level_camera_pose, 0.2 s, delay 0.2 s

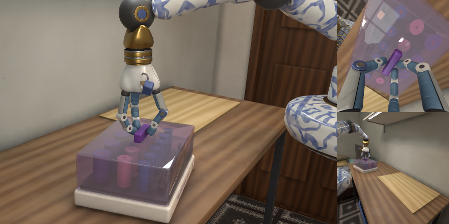R -45 304 793, 6 100 -2, -97 6 24, 21, tips 0 -24 146, 11 12 143, -11 12 143. Base. Camera 445, 2 31 95, 100 -6 0
R489576448506600498403506524021t500500500i500500500m500500500 B500500500

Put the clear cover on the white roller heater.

R492564450505600499403506524069t500480501i525510504m475510504
